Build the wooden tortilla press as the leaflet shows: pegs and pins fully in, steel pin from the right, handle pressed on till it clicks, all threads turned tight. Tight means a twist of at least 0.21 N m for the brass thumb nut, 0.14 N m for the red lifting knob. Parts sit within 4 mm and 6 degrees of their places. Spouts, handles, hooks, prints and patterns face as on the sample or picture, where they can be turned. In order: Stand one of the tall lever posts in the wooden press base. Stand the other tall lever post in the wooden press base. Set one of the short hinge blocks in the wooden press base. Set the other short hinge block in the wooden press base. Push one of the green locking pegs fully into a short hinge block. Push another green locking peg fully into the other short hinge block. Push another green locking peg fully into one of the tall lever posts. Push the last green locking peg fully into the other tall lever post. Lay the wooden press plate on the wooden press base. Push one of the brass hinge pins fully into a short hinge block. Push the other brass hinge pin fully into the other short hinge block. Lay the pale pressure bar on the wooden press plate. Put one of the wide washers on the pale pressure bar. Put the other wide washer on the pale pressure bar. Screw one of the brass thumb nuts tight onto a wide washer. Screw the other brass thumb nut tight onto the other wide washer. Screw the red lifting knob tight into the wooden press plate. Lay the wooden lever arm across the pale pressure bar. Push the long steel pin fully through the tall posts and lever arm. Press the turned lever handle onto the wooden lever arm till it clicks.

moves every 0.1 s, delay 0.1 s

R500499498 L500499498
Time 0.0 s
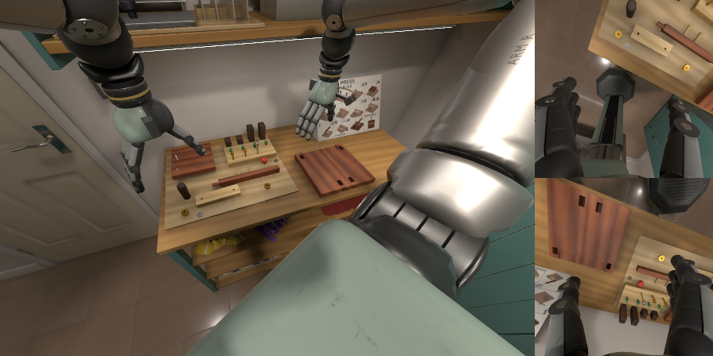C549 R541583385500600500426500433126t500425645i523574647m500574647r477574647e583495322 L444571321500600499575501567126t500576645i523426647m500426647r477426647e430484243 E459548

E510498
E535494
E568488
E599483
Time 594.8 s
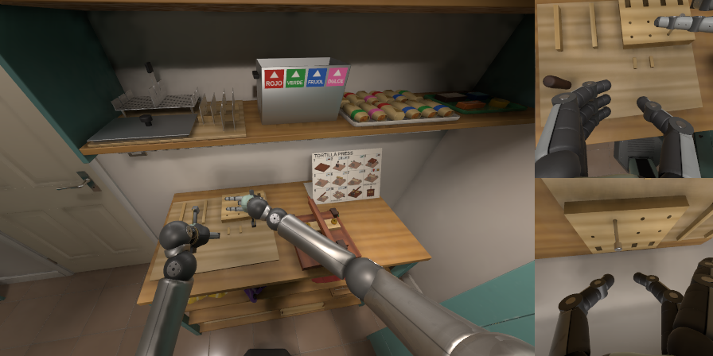C542 R477658390476564573404493474027t500477645i523601630m500522647r477601631e561620290 L440655342501585552600499500038t500528644i523473646m500473647r477473647e438642230 E500541

R500511504
R500521508
R500527511
R500527511501501500500
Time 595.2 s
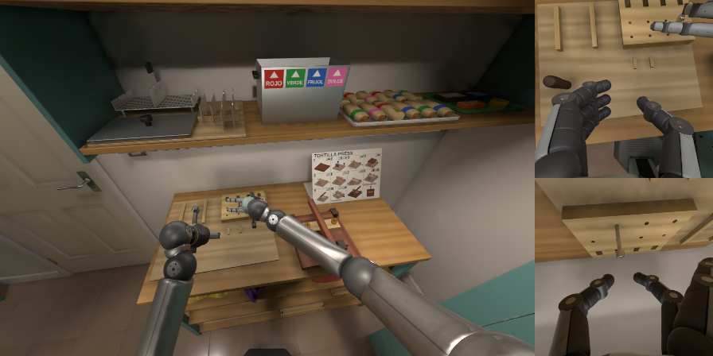C542 R478665393476564573404493475027t500477645i523601630m500522647r477601631e559619291 L440655342501585552600499500038t500528644i523473646m500473647r477473647e438642230 E500541

R500522509t500502500i500501499m500497500r500502498
R499515506t500505500m500494500
R500509504t500505500
R500503501t500505500m500494500r500502498
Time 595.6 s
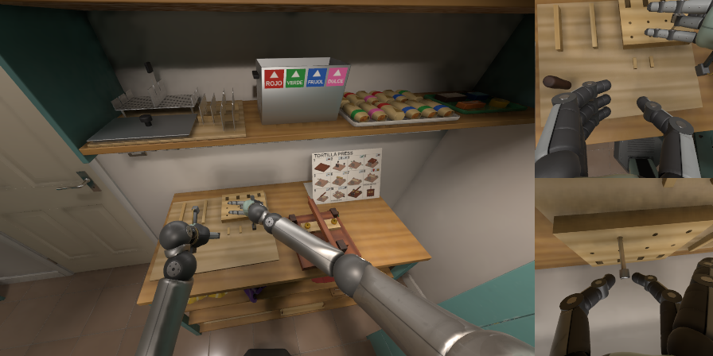C542 R477674397477564574403493475021t500479645i523601631m500518647r477601631e554618292 L440655342501585552600499500038t500528644i523473646m500473647r477473647e438642230 E500541

R501500500t500505500i500502498m500494500
Rt500505500m500494500
Rt500503500m500498499
Rt500510496i500501499m500483492r500501499
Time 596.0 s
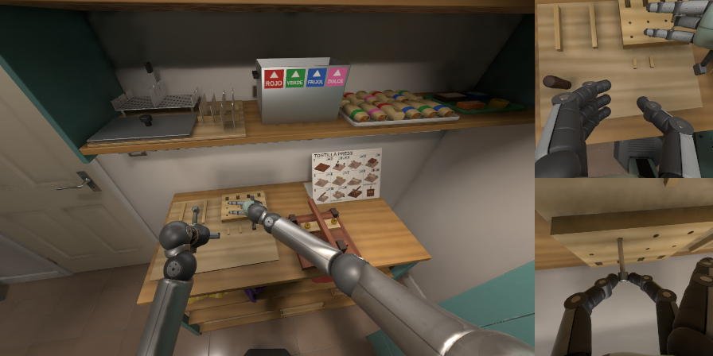C542 R477675398477564574403493475013t500483645i523600631m500514648r477600631e553618292 L440655342501585552600499500038t500528644i523473646m500473647r477473647e438642230 E500541

Rt500520490i500498501m500468482r500498501
Rt500527484i500495504m500459472r500495504
Ri500494505m500461473r500494505
Rt500527485i500495503m500460473r500495503
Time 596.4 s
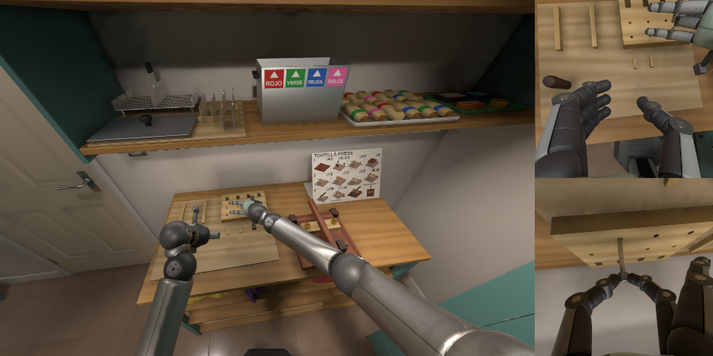C542 R477675398477564573403493475009t500486644i523594636m500512646r477594636e553618292 L440655342501585552600499500038t500528644i523473646m500473647r477473647e438642230 E500541

Rt500526486i500497502r500497502
Ri500498502r500498502 Li500499501r500499500
Ri500494503r500494503 Lt500507503i500488503m500493502r500489502
Ri500496502r500496502 Lt500522505i500465502m500478504r500467503
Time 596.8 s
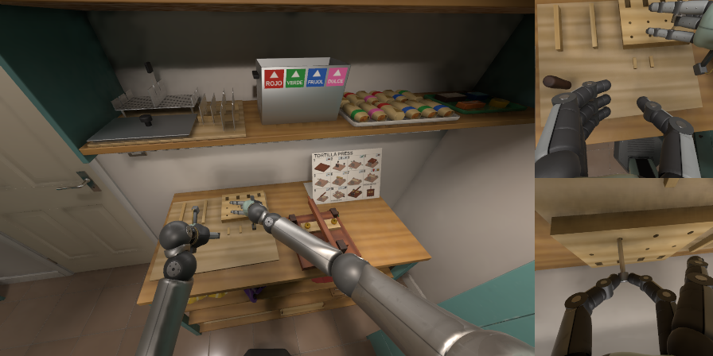C542 R477675398477564574403493475008t500486644i523591639m500512646r477591639e553618292 L440655342501585552600499500038t500528645i523472647m500473647r477473647e438642230 E500541

Ri500499500r500499500 Lt500538503i500447495m500463502r500439491
Lt500537499i500441482m500462498r500444486
Lt500530496i500458481m500473496r500463485
Lt500517495i500479488
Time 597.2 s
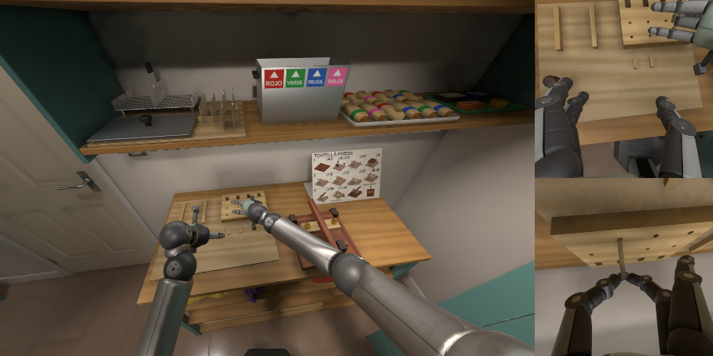C542 R477675398477564573403493475008t500486644i523583644m500512646r477583644e553618292 L440655342501585552600499500111t500563649i523414640m500434649r477413641e438642230 E500541

Lt500509497i500490492m500495498r500488491
Li500495496
Lt500502499
R501495499
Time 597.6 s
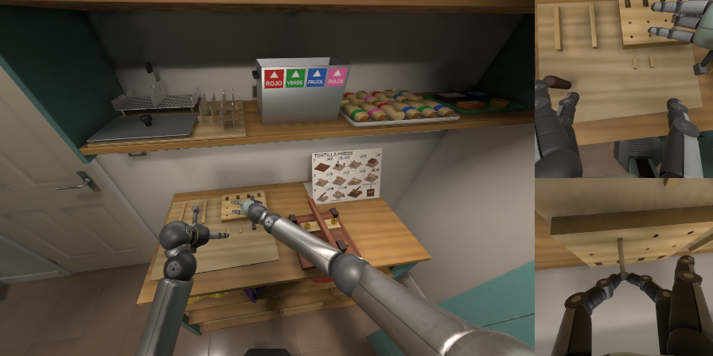C542 R477675398477564573403493475008t500486644i523583644m500512646r477583644e553618292 L440655342501585552600499500126t500575645i523398629m500426647r477399630e438642230 E500541

R501489499 Lt500499500m500502500
R501480499 Lt500495500m500505500
R501472499 Lt500492500m500508500
R500465499 Lt500490500m500510500
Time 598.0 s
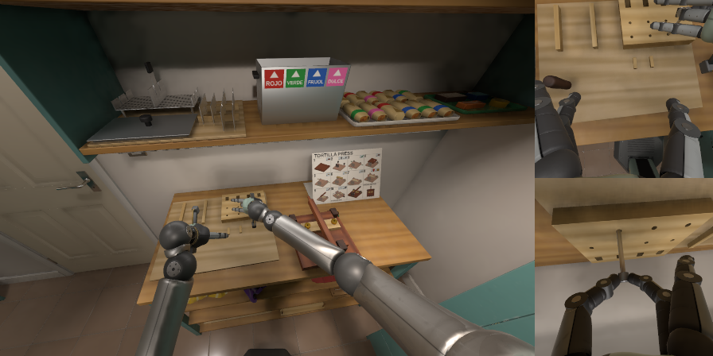C542 R477669398477564574403493475008t500486644i523583644m500512646r477583644e554618293 L440655342501585552600499500125t500572646i523397629m500430647r477398630e438642230 E500541

R500460498 Lt500490499m500510499
R501455499 Lt500492499m500510499
R501452499 Lt500493500m500510500
R500460499 Lt500494500m500511500
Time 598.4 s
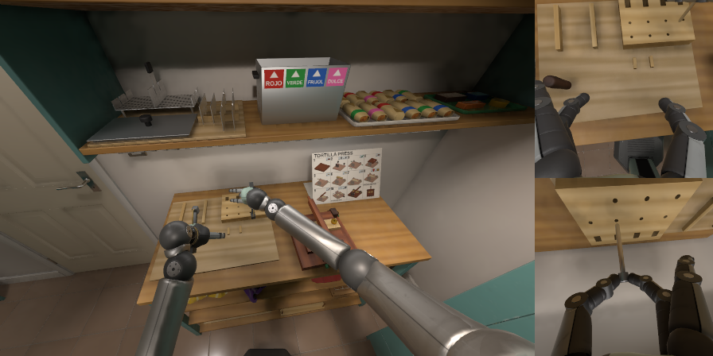C542 R477651398477564574403493475008t500486644i523583644m500512646r477583644e558616294 L440655342501585552600499500100t500561645i523397629m500443646r477398630e438642230 E500541

R500472499 Lt500493500m500511500
R500485499 Lt500493500m500512500
Lt500492499m500511500
Lt500492499m500512500
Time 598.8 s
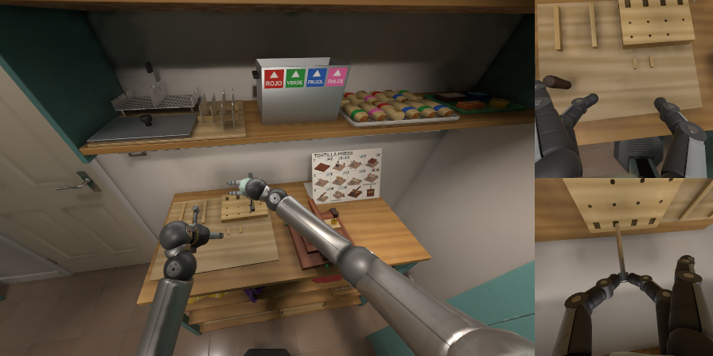C542 R477642398477564573403494475008t500486644i523583644m500512646r477583644e558615296 L440655342501585552600499500080t500554645i523397629m500456646r477398630e438642230 E500541

R501499499 Lt500491500m500512500
Lt500491500m500512500
Lt500491500m500512500 B498498501
Lt500491500m500512500 B494492504
